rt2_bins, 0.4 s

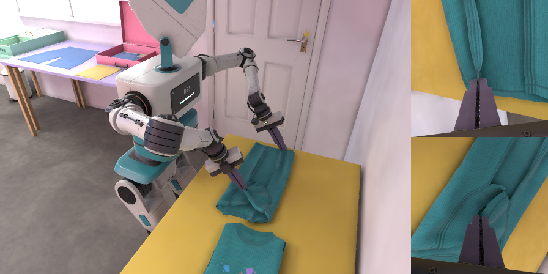R 408 -57 53, 43 27 -86, 75 43 51, 2. L 469 291 33, 56 2 -83, -83 -3 -56, 3. Base. Camera 683 -856 811, -40 74 -54, 88 47 -1

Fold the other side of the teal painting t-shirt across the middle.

0 125 128 116 125 124 132 254 127 128 123 127 126 128 255 128 128 128
